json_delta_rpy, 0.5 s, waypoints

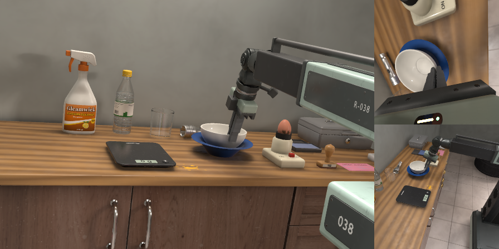R -23 -865 78, 0 -31 -95, 0 95 -31, 4. Camera 606 487 439, -33 -92 -22, -94 30 12

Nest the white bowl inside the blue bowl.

{"arm": {"position": {"x": -0.1, "y": 0.2, "z": -10.2}, "rotation": {"roll": -1.0, "pitch": 0.1, "yaw": 0.0}, "grip": 0.00}}
